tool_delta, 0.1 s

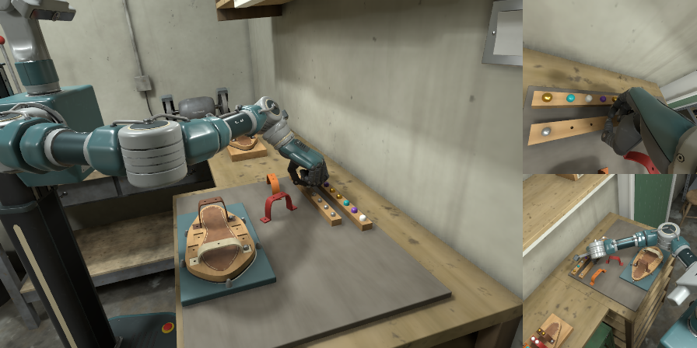R 94 382 728, 1 100 -1, 94 -1 -34, 0, tips 18 34 107, 19 55 108, 6 43 70, -10 40 62, -21 39 57. Base. Camera 415, -3 41 91, 100 8 0

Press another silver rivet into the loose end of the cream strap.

R500500487500500500499t500505497i501494497m500500498r500500497l501501498 B500500500
